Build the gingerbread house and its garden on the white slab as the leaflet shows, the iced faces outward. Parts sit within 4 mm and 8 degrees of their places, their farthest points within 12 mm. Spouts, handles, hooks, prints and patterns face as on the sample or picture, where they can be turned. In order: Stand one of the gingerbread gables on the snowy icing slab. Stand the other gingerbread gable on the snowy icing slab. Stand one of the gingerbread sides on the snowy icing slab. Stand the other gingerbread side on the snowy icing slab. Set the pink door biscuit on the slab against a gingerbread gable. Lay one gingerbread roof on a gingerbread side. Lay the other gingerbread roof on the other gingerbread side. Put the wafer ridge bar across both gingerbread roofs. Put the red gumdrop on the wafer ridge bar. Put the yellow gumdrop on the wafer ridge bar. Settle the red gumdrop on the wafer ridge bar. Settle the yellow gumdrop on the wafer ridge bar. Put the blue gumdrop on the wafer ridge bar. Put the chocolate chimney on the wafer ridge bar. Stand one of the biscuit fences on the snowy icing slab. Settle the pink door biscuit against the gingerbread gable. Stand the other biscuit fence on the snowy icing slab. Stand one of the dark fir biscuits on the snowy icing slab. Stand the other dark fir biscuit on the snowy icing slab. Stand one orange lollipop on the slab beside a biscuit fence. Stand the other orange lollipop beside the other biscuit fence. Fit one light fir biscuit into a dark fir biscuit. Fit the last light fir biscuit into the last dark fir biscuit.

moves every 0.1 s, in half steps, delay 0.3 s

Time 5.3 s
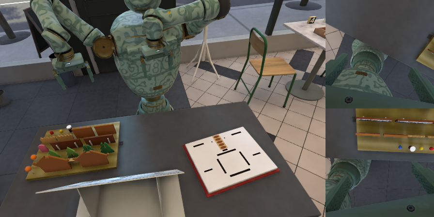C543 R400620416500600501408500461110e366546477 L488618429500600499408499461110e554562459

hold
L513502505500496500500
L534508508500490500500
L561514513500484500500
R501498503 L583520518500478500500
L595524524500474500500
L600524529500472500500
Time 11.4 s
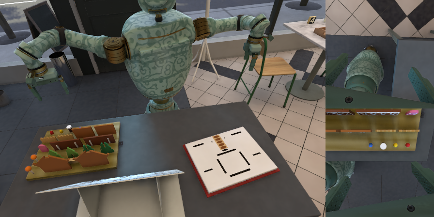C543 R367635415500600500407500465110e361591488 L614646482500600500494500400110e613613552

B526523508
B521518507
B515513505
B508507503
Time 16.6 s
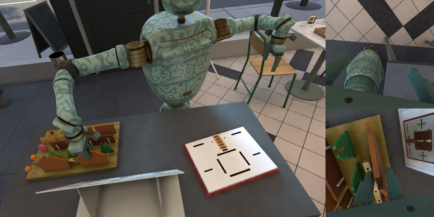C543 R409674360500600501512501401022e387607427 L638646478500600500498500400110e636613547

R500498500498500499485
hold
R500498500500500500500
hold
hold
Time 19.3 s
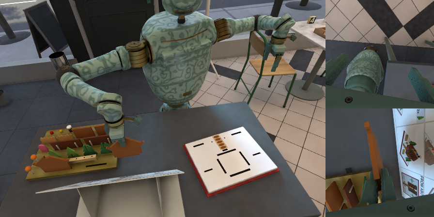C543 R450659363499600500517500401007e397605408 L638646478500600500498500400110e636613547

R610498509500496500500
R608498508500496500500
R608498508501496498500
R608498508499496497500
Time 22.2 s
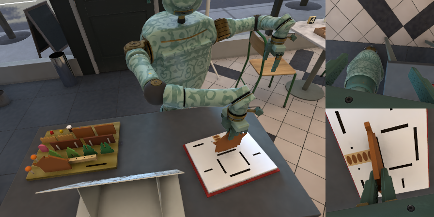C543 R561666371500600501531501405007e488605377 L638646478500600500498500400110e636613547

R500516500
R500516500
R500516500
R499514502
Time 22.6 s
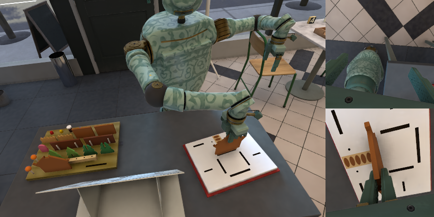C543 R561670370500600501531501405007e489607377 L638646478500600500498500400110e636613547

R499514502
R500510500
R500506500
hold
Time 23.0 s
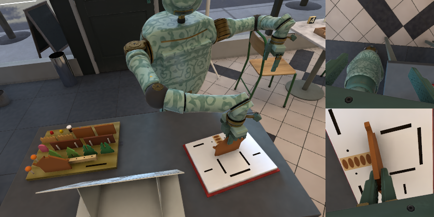C543 R561673371500600501531501405007e489609377 L638646478500600500498500400110e636613547

hold
R498504499500500500512
hold
hold
hold
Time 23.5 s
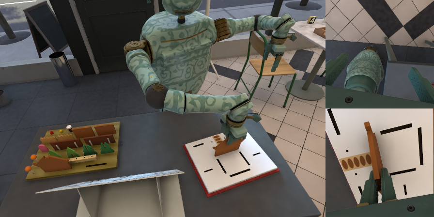C543 R561673371500600501531501405007e489610377 L638646478500600500498500400110e636613547

hold
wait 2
R499478502
R499456502
R500442500
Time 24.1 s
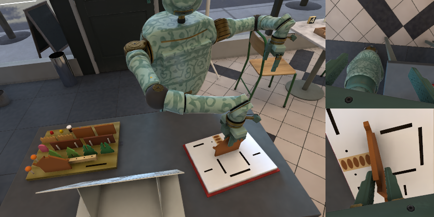C543 R561674370500600501531501405019e489610377 L638646478500600500498500400110e636613547

R497438501500502500500
R480444499500510500500
R461454498500520500500
R441474497502528501500
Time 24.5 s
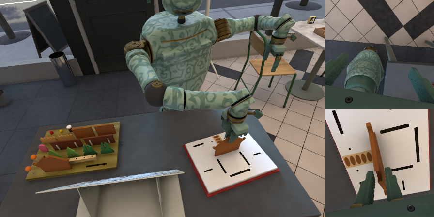C543 R561666370500600501531501405019e489606377 L638646478500600500498500400110e636613547

R428490495502534501500
R425498493500538500500
R425500493500538500500
R424498495502538501500
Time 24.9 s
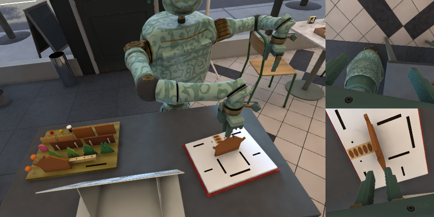C543 R553657370500600501518501402019e481599375 L638646478500600500498500400110e636613547

R424498495502538501500
R425500493501538503500
R425500493501538503500
R425500493500538500500
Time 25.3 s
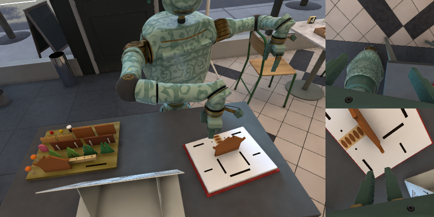C543 R537657369501600501490501400019e465596373 L638646478500600500498500400110e636613547

R424498495500538500500
R424498495502538501500
R425498493502538501500
R425500493499538502500
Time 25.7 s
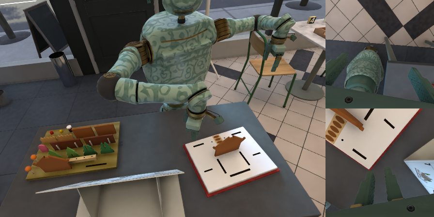C543 R521657367500600500462500407019e449594374 L638647478500600500498500400110e636613547

R426498496499536502500
R426498496501536503500
R425500493501538503500
R423500492499538502500
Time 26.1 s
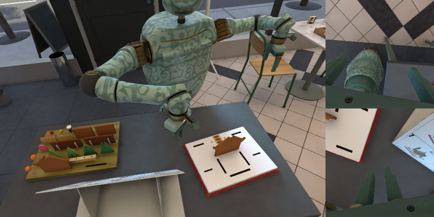C543 R505657366500600500438501422019e434593379 L638646478500600500498500400110e636613547

R424498495499538502500
R424498495498538504500
R424498495500538504505
R422498494500538504500
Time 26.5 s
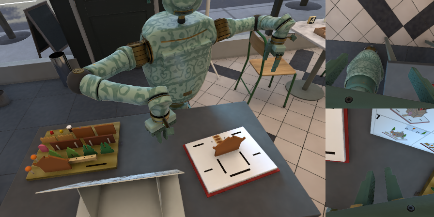C543 R489656364500600500418500442019e420594386 L638646478500600500498500400110e636613547

R422500494497536505500
R422500494497536505500
R424498495496538507500
R424498495496538507500
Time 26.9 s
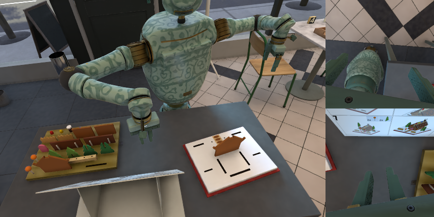C543 R472656363497600500405498468024e408597394 L638646478500600500498500400110e636613547

R422498494496536507500
R422500494495536509500
R422500494495538509500
R422498494495536509500
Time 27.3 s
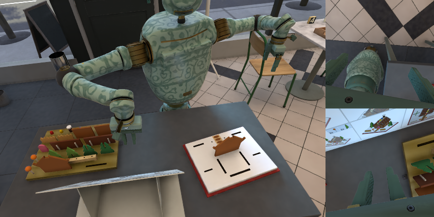C543 R456656362493600499400493496024e400602403 L638646478500600500498500400110e636613547

R422498494495536509500
R422498494493536510500e485520533
R422498494491536509500e486522531
R425498493491536509500e487520529
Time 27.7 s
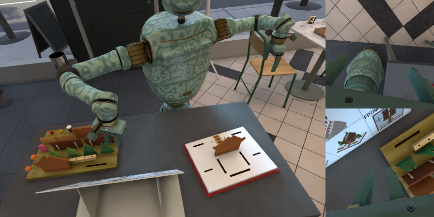C543 R439656360487599498403488523024e394606412 L638646478500600500498500400110e636613547

R424498495491536509500
R422498494491536509500
R424498495492536507500
R424498495491536509500
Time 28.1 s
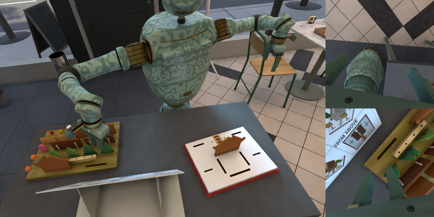C543 R422656358481598497414484549024e391610419 L638646478500600500498500400110e636613547

R422498494489534508500e495512518
R422498494487534507500e495514518
R424498495487536507500e496514516
R424498495486536509500e497512514
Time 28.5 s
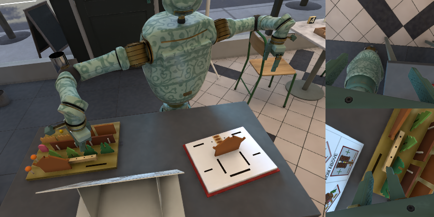C543 R408655357475597497429484569024e389612424 L638646478500600500498500400110e636613547

R422498494486534509500e498508508
R422498494486534509500e498504508
R424500495485534508500e499506506
R428502495486532506500e500508504
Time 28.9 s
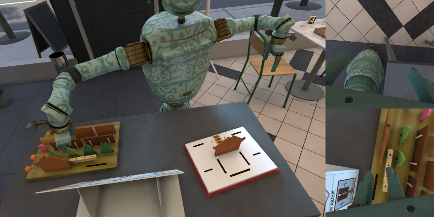C543 R389655356468595496454488588024e388615427 L638646478500600500498500400110e636613547

R433508495487530507500e501504498
R458522494493520505500e502504496
R482532495495508504500
R494522499
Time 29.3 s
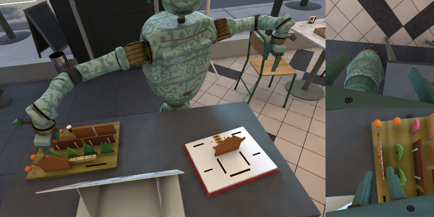C543 R373655355463593496478496597024e388616428 L638646478500600500498500400110e636613547

hold
R502500501
hold
R500502500
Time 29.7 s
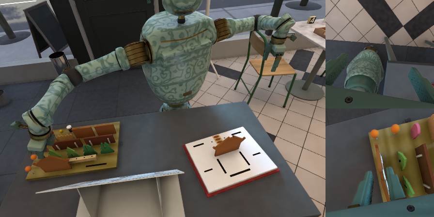C543 R366660354459591496488499599024e388617428 L638646478500600500498500400110e636613547

R500514500
R502530501
R500540500
R500544500
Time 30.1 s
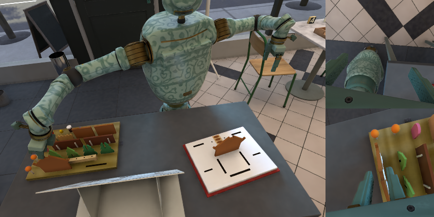C543 R367661354459591496487499599024e388617428 L638646478500600500498500400110e636613547

R500542500e502510501
R500536500
R500520500
hold
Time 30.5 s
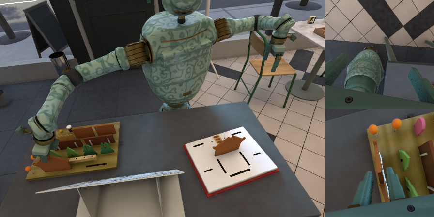C543 R367669354459591496487499599024e388617429 L638646478500600500498500400110e636613547

hold
R499500502500500500483
hold
hold
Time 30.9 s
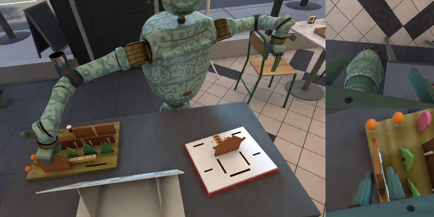C543 R367674354459591496487499599024e388618428 L638646478500600500498500400110e636613547

hold
hold
hold
R500484500
R500466500
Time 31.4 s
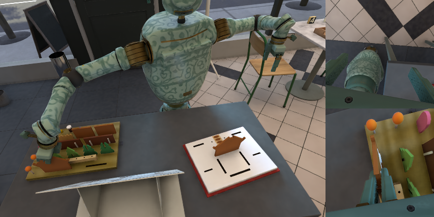C543 R367674354459591496487499599007e388618429 L638646478500600500498500400110e636613547

R502448501
R504436502500498500500
R518424500504492497500e500492496
R537420499506484496500e501488489
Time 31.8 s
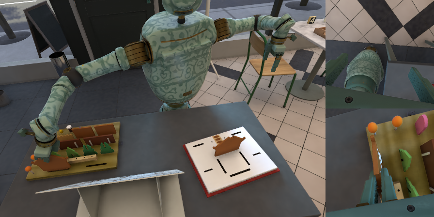C543 R367671354459591496487499599007e388618429 L638646478500600500498500400110e636613547

R558438496509474496500e503490486
R574464495514468494500
R581476496514466494500
R581480496514464494500
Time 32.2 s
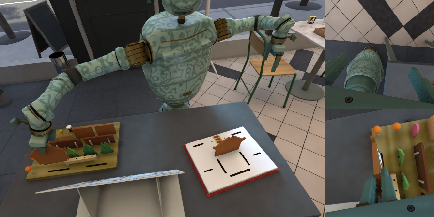C543 R372653354461592495478497598007e388616428 L638646478500600500498500400110e636613547

R582480497515464492500
R583480495515464492500
R583482495514464491500
R583484495514462491500
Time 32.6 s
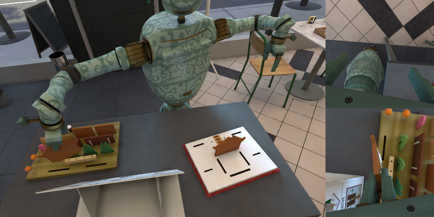C543 R389648353467594495454489588007e389612425 L638646478500600500498500400110e636613547

R582484497511462492500
R582484497511464492500
R581484496511464492500
R581484496509462491500
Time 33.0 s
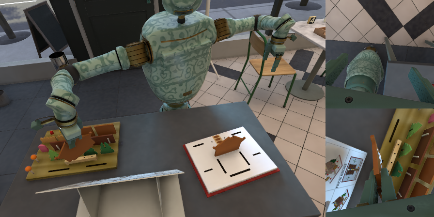C543 R407644352473596496431484571007e391608419 L638646478500600500498500400110e636613547

R581486496509464491500
R580488498509464491500
R582488497507462490500
R582490497507462490500
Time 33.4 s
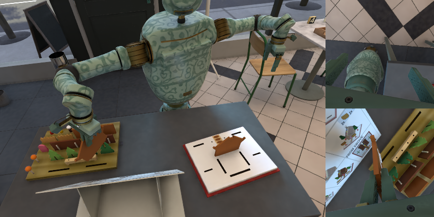C543 R424641351480598497414484548007e394604412 L638646478500600500498500400110e636613547

R581492496506464492500e526476466 Le502500501
R581494496505464489500
R581494496504464488500
R581496499504464488500
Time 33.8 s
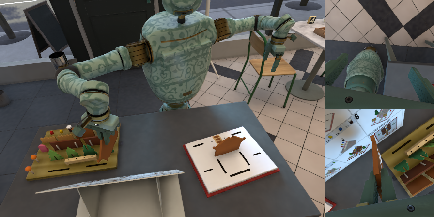C543 R442639351487599498403488521007e399601404 L638646478500600500498500400110e636613547

R582496497504462488500
R581498496504462488500
R580502498504464488500
R580502498502464487500
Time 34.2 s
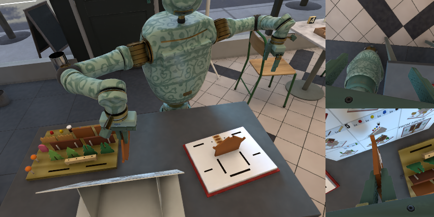C543 R457638350494600499400494497007e406596397 L638646478500600500498500400110e636613547

R581504496502464487500
R582506497499464488500
R581508499499462488500
R580508498499462488500
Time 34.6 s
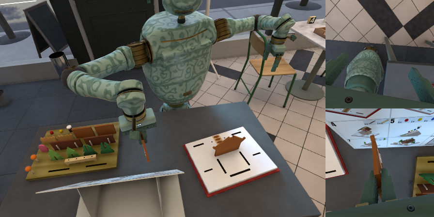C543 R475639349502600501405503470007e414594390 L638646478500600500498500400110e636613547

R580510498499464488500
R580512498497464487500
R581512496496464487500
R581514496496464487500
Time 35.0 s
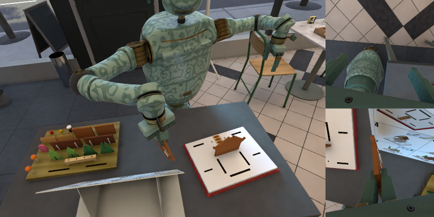C543 R495641349511599504419511442007e424595383 L638646478500600500498500400110e636613547

R578516497495464488500
R578518497494464490500
R580520498494464490500
R580520498495464488500e561518486
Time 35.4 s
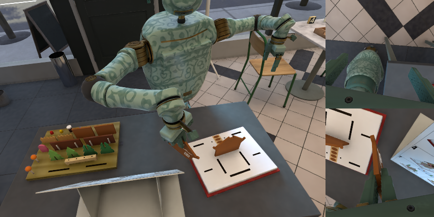C543 R510643348518598505437516424007e436598377 L638646478500600500498500400110e636613547

R579520495493464487500
R579520495490464488500
R579524495490464488500
R579524495490464488500
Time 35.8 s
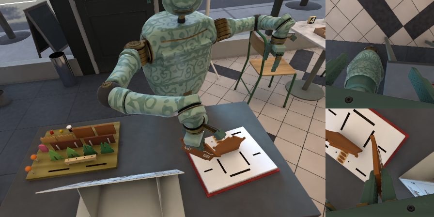C543 R527648348524597508461517409007e449602374 L638646478500600500498500400110e636613547

R578524497490464488500
R578524497490466488500
R579526495488466487500
R579526495488466487500
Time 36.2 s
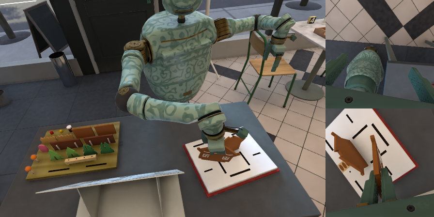C543 R547654347531595510492513401007e463608373 L638646478500600500498500400110e636613547

R573530497488468487500
R567534496490470488500
R542540497492480494500
R519540498495492497500
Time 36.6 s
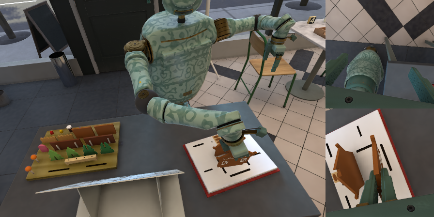C543 R564659346536592512519506402007e479613375 L638646478500600500498500400110e636613547

R504526497
hold
hold
hold
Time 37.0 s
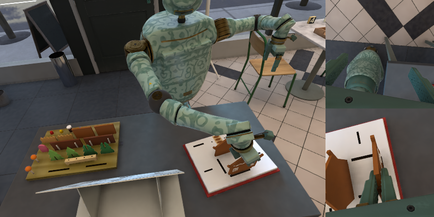C543 R572668346539591513531500405007e491618379 L638647478500600500498500400110e636613547

hold
R497498501
R497498501
R497498501
hold
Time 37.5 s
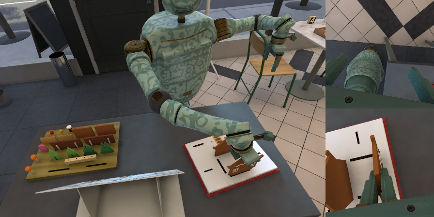C543 R572668346539591513531500405007e491618379 L638646478500600500498500400110e636613547

hold
R500506500
R500514500
R502518501
R500516500
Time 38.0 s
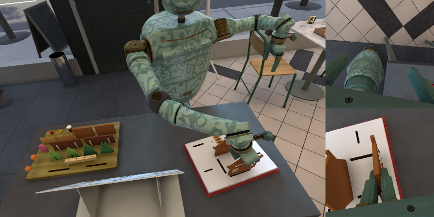C543 R572668346539591513531500405007e490618379 L638646478500600500498500400110e636613547

R499516502
R498516499500500500500
R498514499
hold
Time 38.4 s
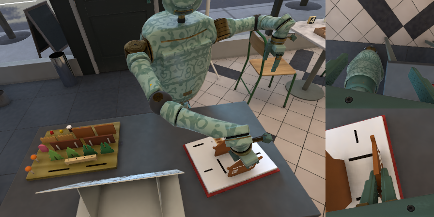C543 R572671346539591513531500405007e491620380 L638646478500600500498500400110e636613547

hold
hold
R500506500500500500512
hold
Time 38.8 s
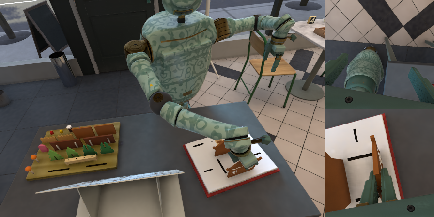C543 R572673346539591513531500405007e491621380 L638646478500600500498500400110e636613547

R500502500
hold
hold
hold
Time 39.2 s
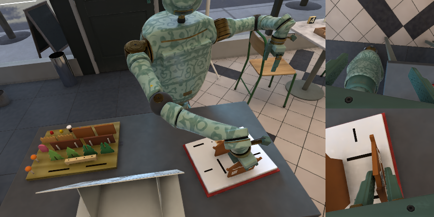C543 R572674346539591513531501405019e492621380 L638647478500600500498500400110e636613547

hold
R499478502
R499458502
R498444499
R496440500e492464489
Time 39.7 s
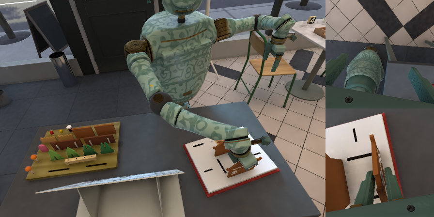C543 R572674346539591513531500405019e492621380 L638646478500600500498500400110e636613547

R472446506498500504500e465468480
R445456510498500508500
R415478513497498510500
R398496515496498512500
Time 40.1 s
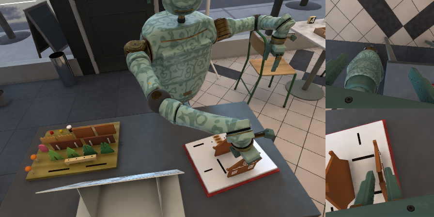C543 R572663346539591513531500405019e490616378 L638647478500600500498500400110e636613547

R390506518497500514500
R389506519497500514500
R388506521497500514500
R387508523497500514500
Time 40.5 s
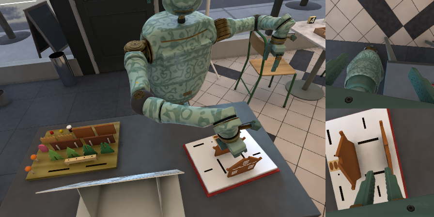C543 R556658348533594510531499405019e473613374 L638646478500600500498500400110e636613547

R389508524497500514500
R391506525497500514500
R390506527497500514500
R391506528497500514500
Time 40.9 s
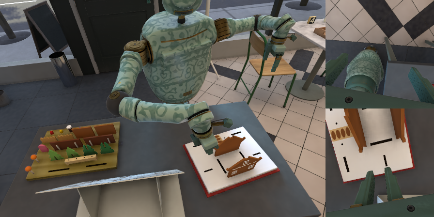C543 R532659353523597507531500405019e452612373 L638646478500600500498500400110e636613547

R391506529497500514500
R391506532496500512505
R392506535497502510500
R395506538499504506500
